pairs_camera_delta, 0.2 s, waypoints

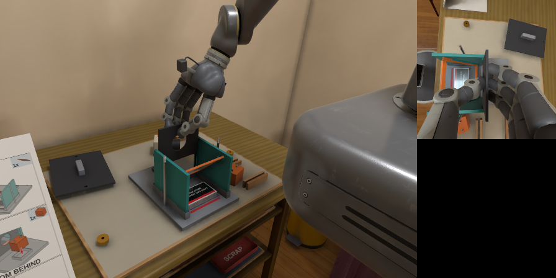R -70 -29 735, -48 86 18, -61 -47 64, 0, tips 0 -13 175, 30 9 178, 0 9 177, -30 9 178. Base. Camera 504, 7 -89 -45

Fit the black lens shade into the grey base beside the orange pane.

position x=-2 y=+20 z=+10 rotation rx=+0.2 ry=+0.1 rz=+0.0 thumb thumb_x=+0 thumb_y=+26 thumb_z=-14 index index_x=+0 index_y=-17 index_z=-8 middle middle_x=+0 middle_y=-13 middle_z=-6 ring ring_x=+0 ring_y=-17 ring_z=-8 | base forward=+0 left=+0 turn_left=+0.0
